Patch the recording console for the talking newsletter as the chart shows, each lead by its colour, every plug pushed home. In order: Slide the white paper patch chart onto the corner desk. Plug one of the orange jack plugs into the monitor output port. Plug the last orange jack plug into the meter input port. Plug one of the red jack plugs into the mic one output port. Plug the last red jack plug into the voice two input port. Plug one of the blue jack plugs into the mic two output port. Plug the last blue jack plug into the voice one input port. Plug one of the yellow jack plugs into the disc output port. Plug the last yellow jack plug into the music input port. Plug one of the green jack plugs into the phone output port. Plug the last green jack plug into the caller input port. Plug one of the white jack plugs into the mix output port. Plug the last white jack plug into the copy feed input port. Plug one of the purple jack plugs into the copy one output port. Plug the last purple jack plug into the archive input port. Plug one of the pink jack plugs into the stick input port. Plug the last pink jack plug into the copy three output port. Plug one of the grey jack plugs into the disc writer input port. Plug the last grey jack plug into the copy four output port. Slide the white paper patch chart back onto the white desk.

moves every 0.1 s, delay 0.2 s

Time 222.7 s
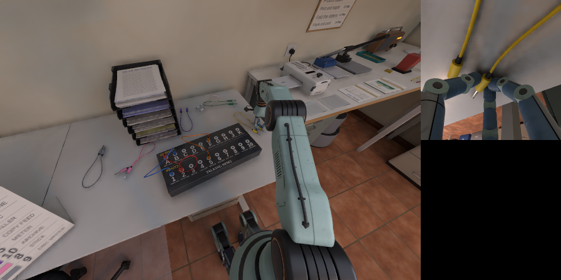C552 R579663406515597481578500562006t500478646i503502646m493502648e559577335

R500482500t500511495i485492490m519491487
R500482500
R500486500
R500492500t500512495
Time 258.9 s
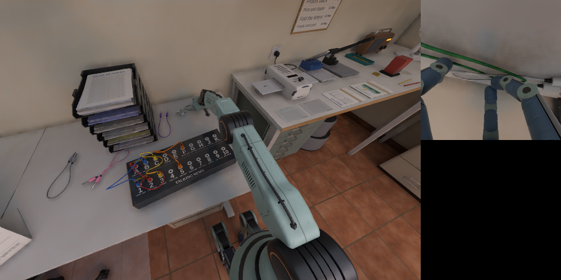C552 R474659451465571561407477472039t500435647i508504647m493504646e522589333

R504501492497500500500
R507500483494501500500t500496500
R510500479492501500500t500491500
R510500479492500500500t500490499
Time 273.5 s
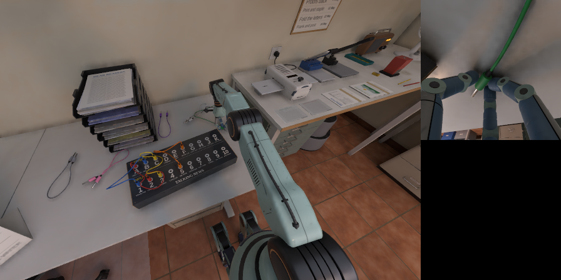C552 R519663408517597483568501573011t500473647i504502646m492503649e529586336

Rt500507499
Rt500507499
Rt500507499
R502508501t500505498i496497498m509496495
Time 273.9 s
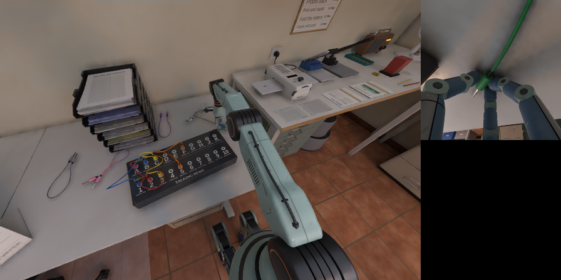C552 R519663407517597482568502573010t500475647i504503647m492504649e529586336

R502504501t500512495i488493492m517491489
R502497501t500518492i481488486m524487483
R501489500t500519492i479488484m526487481
R500483500501500499500t500515494i482490487m522489485
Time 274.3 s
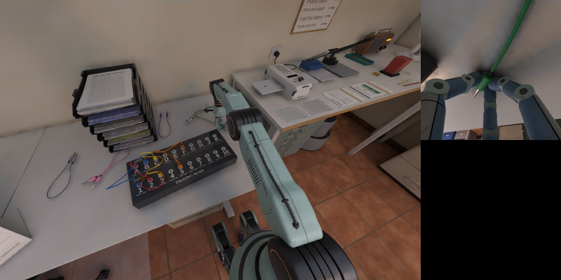C552 R519662407517597482568501573007t500477646i504502646m493502648e529585335

R500483500t500512495i485492490m519491488
R500485500
R500492500
hold
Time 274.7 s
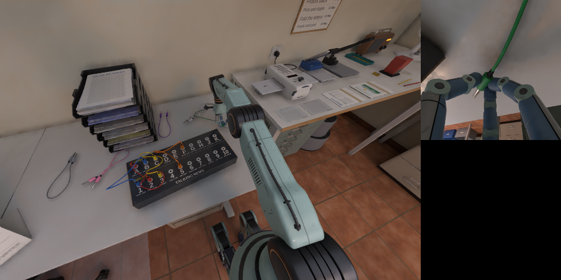C552 R520656407518597483568500573006t500478647i504502646m494502648e529581334

hold
hold
R500497500
R499485500
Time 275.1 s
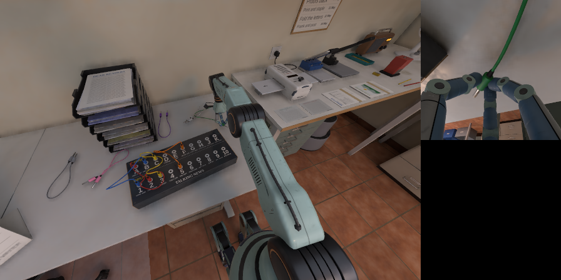C552 R519655407518597483568500573007t500478647i504502646m494502648e529581334

R497470500501500500500
R494460500504500501500
R490456500506500501500
R487454500508499502500
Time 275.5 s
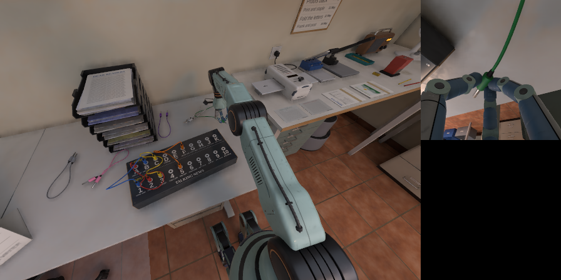C552 R518644407517597486568499573007t500478647i504502646m494502648e529574332

R484456500509499502500
R482456501510499502500
R481457501511499503500
R481456501512499503500
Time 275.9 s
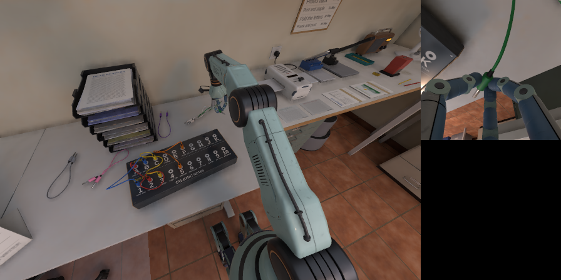C552 R511624408515599499567490573007t500478647i504502646m494502648e527557325

R482456501512499503500
R483456501512499504500
R485454500513499504500
R488455500513499504500
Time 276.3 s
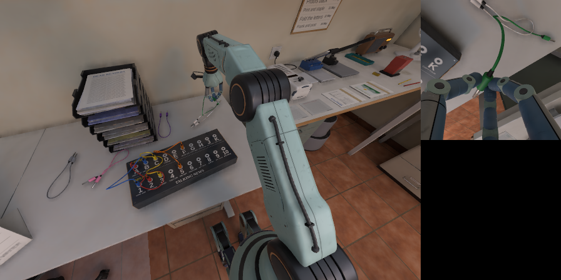C552 R503604409510598518567480571007t500478647i504502646m494502648e526543316

R489454500513499505500
R491453500513499505500
R493453499513499504500
R495453499513499504500
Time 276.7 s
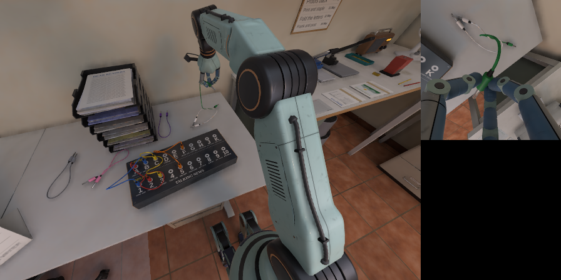C552 R498584410503593537568471568007t500478647i504502646m494502648e528532305

R496454499513499505500
R498453500512499505500
R499453500511499505500
R500452500511499505500
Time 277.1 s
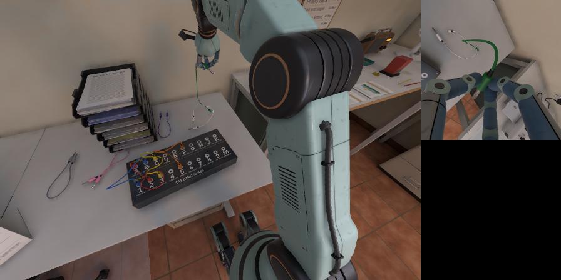C552 R496563410497584554569463562007t500478647i504502646m494503648e530523296

R501453499510499504500
R500453499509499504500t500514494i483491488m521489486
R500454500509499503500t500516493i481489486m523488484
R500458500507499502500t500517492i479488484m525487482
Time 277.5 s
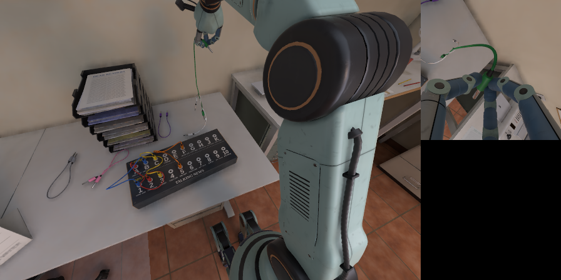C552 R496541410490575566571459557006t500478647i504502646m494502648e533520291

R500465499504500502500
R500480500
hold
hold
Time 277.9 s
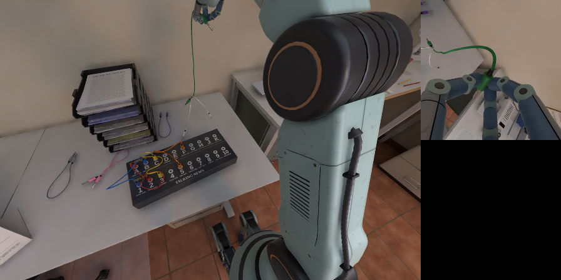C552 R496527410488570571572457555006t500478647i504501646m494502648e532521292

hold
hold
hold
hold
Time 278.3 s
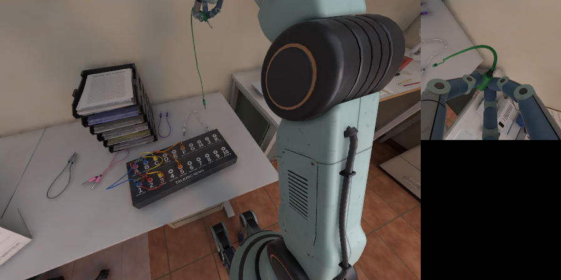C552 R496527410488570571572457555006t500478646i504501646m494502648e532521292

hold
hold
hold
hold
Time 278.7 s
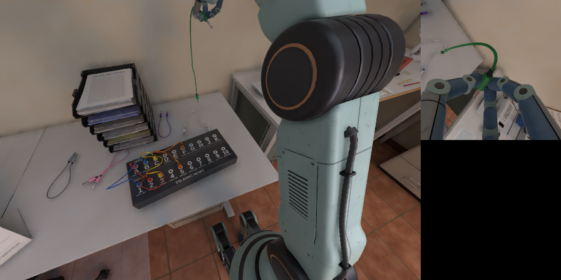C552 R496527410488570571572457555006t500478646i504501646m494502648e532521292

hold
hold
hold
hold
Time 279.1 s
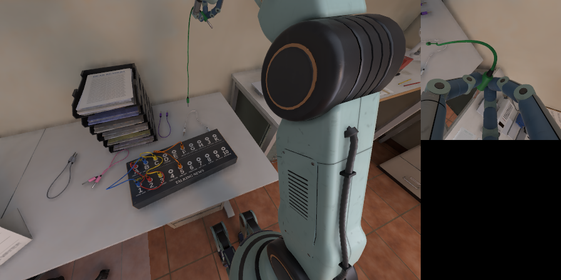C552 R496527410488570571572457555006t500478646i504501646m494502648e532521292

hold
hold
hold
hold
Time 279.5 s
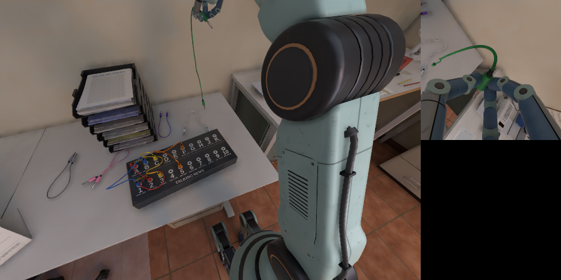C552 R496527410488570571572457555006t500478646i504501646m494502648e532521292

hold
hold
hold
hold
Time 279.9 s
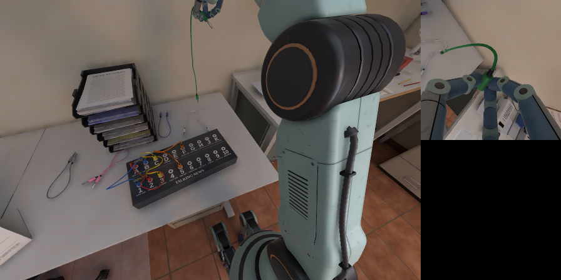C552 R496527410488570571572457555006t500478646i504501646m494502648e532521292

hold
hold
hold
hold
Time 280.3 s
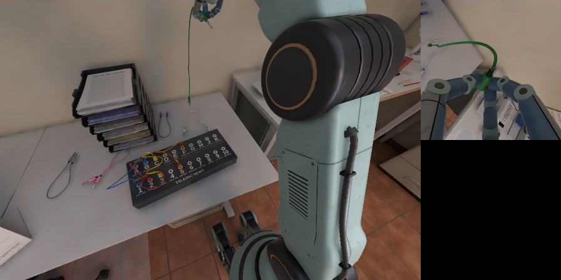C552 R496527410488570571572457555006t500478646i504501646m494502648e532521292

hold
hold
hold
hold
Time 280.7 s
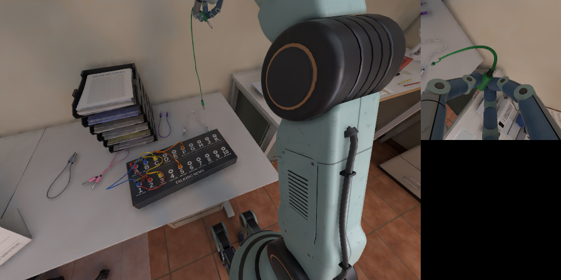C552 R496527410488570571572457555006t500478646i504501646m494502648e532521292

hold
hold
hold
hold
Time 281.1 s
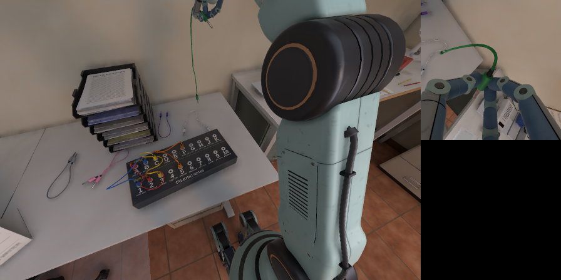C552 R496527410488570571572457555006t500478646i504501646m494502648e532521292

hold
hold
hold
hold
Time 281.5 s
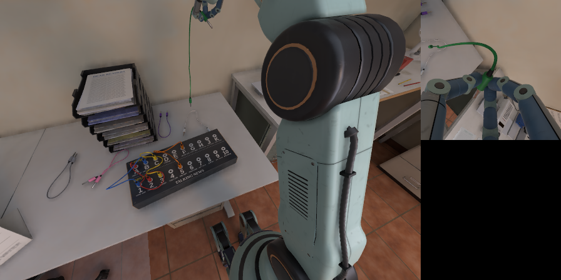C552 R496527410488570571572457555006t500478646i504501646m494502648e532521292

hold
hold
hold
hold
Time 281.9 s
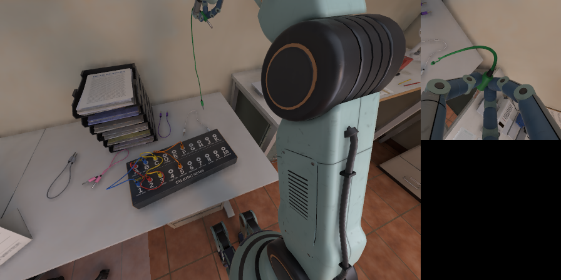C552 R496527410488570571572457555006t500478646i504501646m494502648e532521292

hold
hold
hold
hold
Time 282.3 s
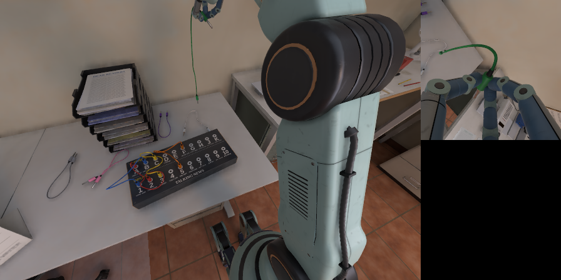C552 R496527410488570571572457555006t500478646i504501646m494502648e532521292

hold
hold
hold
hold
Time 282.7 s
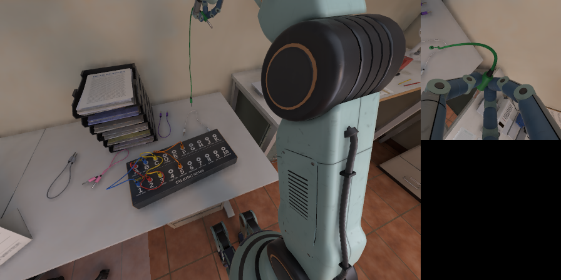C552 R496527410488570571572457555006t500478646i504501646m494502648e532521292

hold
hold
hold
hold
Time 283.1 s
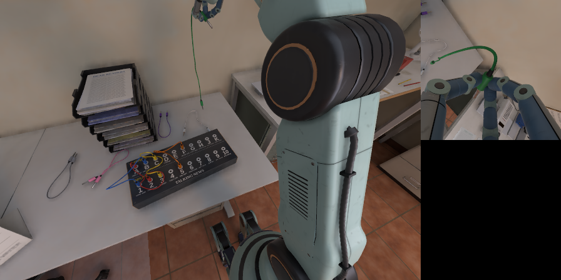C552 R496527410488570571572457555006t500478646i504501646m494502648e532521292

hold
hold
hold
hold
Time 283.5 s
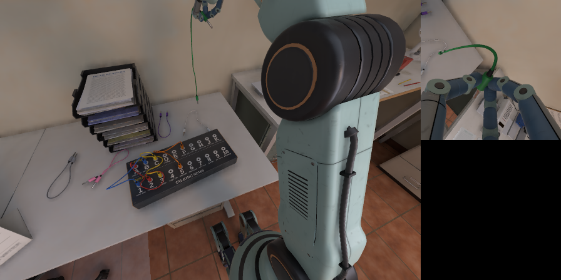C552 R496527410488570571572457555006t500478646i504501646m494502648e532521292

hold
hold
hold
hold
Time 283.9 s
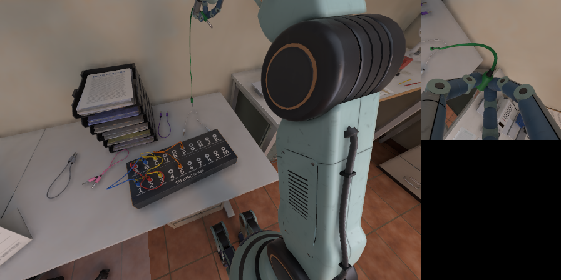C552 R496527410488570571572457555006t500478646i504501646m494502648e532521292

hold
hold
hold
hold
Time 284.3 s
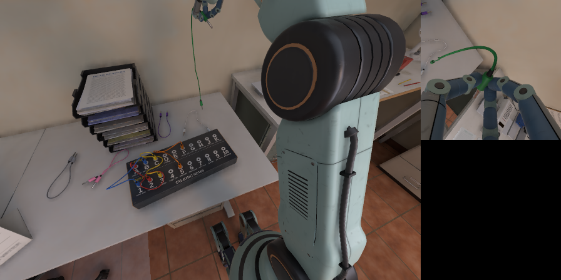C552 R496527410488570571572457555006t500478646i504501646m494502648e532521292

hold
hold
hold
hold
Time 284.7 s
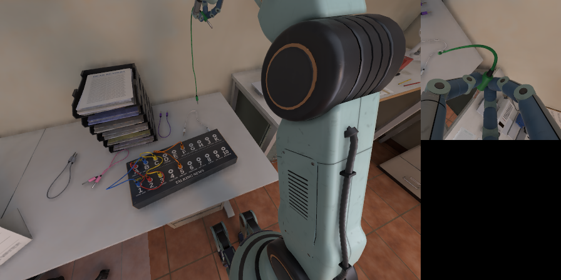C552 R496527410488570571572457555006t500478646i504501646m494502648e532521292

hold
hold
hold
hold
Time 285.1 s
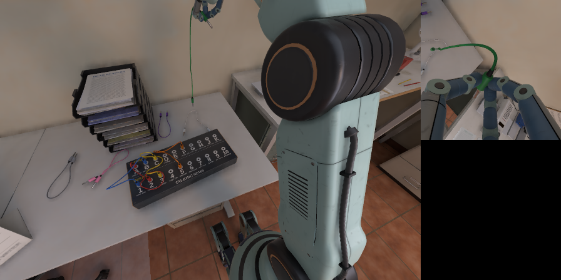C552 R496527410488570571572457555006t500478646i504501646m494502648e532521292

hold
hold
hold
hold
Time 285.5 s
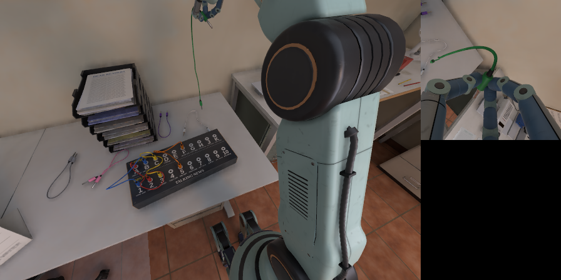C552 R496527410488570571572457555006t500478646i504502646m494502648e532521292

hold
hold
hold
hold
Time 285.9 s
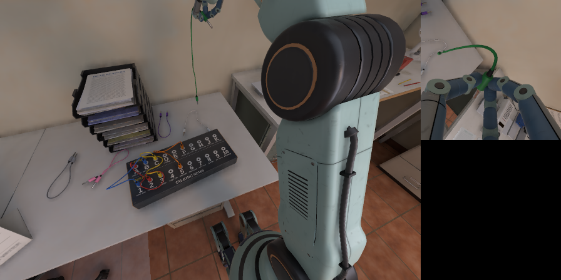C552 R496527410488570571572457555006t500478646i504501646m494502648e532521292

hold
hold
hold
hold
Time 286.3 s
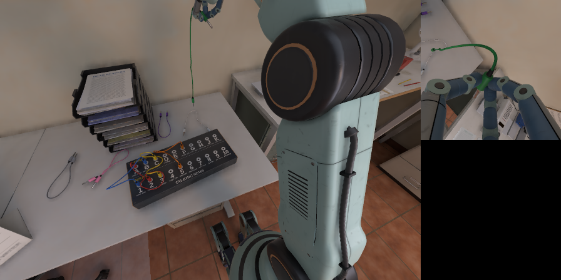C552 R496527410488570571572457555006t500478646i504501646m494502648e532521292

hold
hold
hold
hold
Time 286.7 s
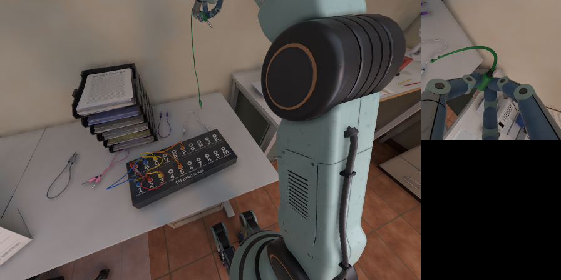C552 R496527410488570571572457555006t500478646i504502646m494502648e532521292

hold
hold
hold
hold
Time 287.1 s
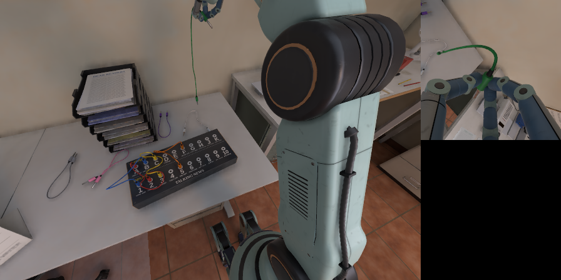C552 R496527410488570571572457555006t500478646i504502646m494502648e532521292

hold
hold
hold
hold
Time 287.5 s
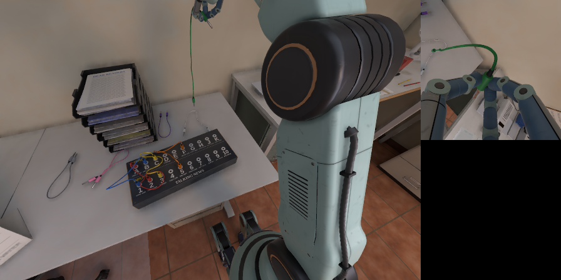C552 R496527410488570571572457555006t500478646i504501646m494502648e532521292

hold
hold
hold
hold
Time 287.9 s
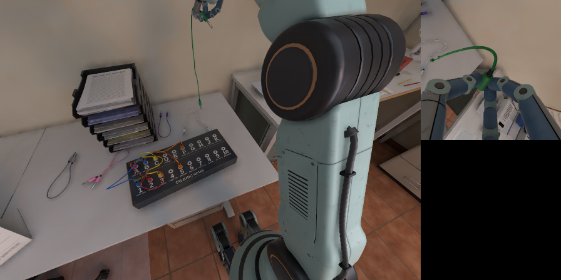C552 R496527410488570571572457555006t500478646i504502646m494502648e532521292

hold
hold
hold
hold
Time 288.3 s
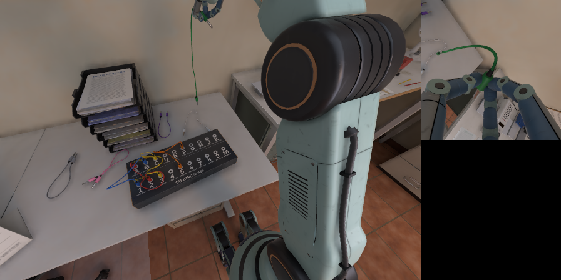C552 R496527410488570571572457555006t500478646i504502646m494502648e532521292

hold
hold
hold
hold
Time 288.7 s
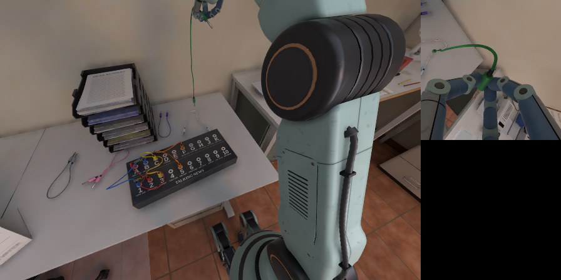C552 R496527410488570571572457555006t500478646i504502646m494502648e532521292

hold
hold
hold
hold
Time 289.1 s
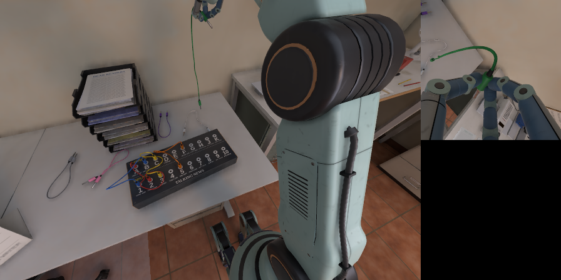C552 R496527410488570571572457555006t500478646i504502646m494502648e532521292

hold
hold
hold
hold
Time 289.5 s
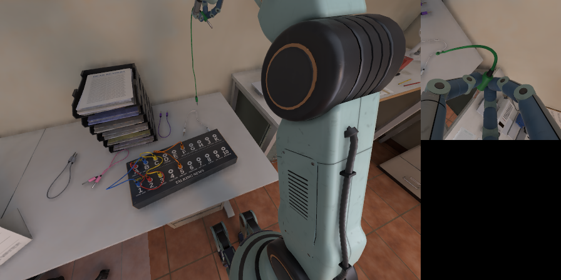C552 R496527410488570571572457555006t500478646i504502646m494502648e532521292

hold
hold
hold
hold
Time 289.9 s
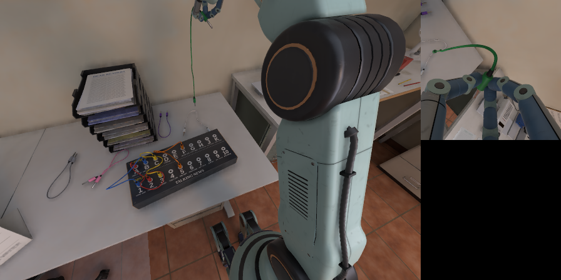C552 R496527410488570571572457555006t500478646i504502646m494502648e532521292

hold
hold
hold
hold
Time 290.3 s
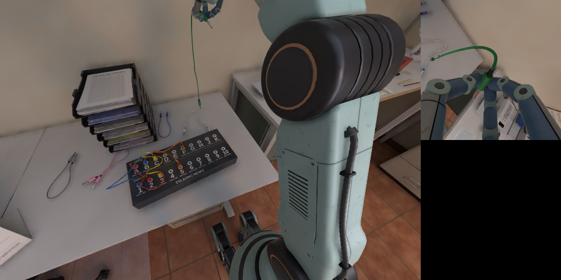C552 R496527410488570571572457555006t500478646i504502646m494502648e532521292

hold
hold
hold
hold
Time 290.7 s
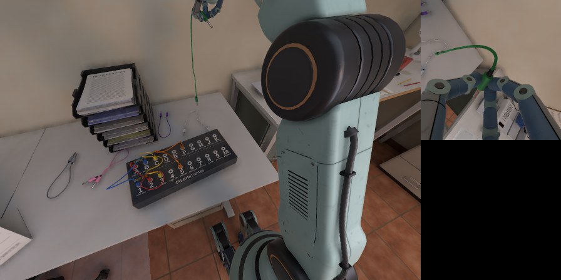C552 R496527410488570571572457555006t500478646i504502646m494502648e532521292

hold
hold
hold
hold
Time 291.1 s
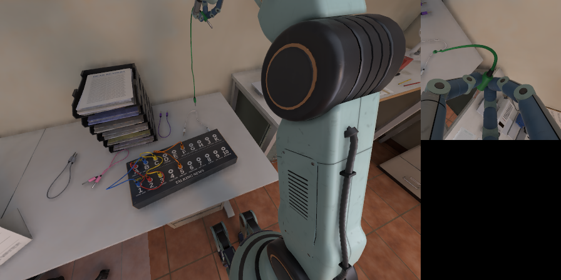C552 R496527410488570571572457555006t500478646i504502646m494502648e532521292

hold
hold
hold
hold
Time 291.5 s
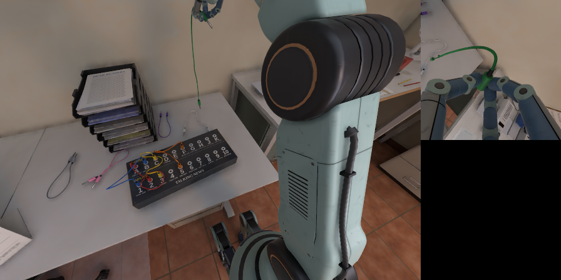C552 R496527410488570571572457555006t500478646i504502646m494502648e532521292

hold
hold
hold
hold
